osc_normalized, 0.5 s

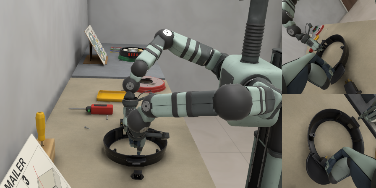R 480 -67 33, -3 -47 -88, 7 88 -47, 0, tips 18 37 68, 15 39 104, 5 37 62, -8 34 55. L 463 180 70, 0 -6 -100, -4 100 -6, 0, tips 18 -37 67, 14 -41 105, 5 -37 62, -9 -34 56. Base. Camera 516 1115 611, -5 -94 -33, -100 4 5

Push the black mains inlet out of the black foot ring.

[0.001, -0.188, 0.002, 0.000, 0.000, 0.000, 1.00, 0.000, 0.000, 0.000, 0.004, 0.006, -0.002, 0.000, 0.000, 0.000, 0.000, 0.000, 0.000, 0.000, -0.001, -0.005, -0.015, 0.003, -0.001, 1.00, 0.000, 0.000, 0.000, 0.000, 0.000, 0.000, 0.000, 0.000, 0.000, 0.000, 0.000, 0.000, 0.000, 0.000, 0.000]
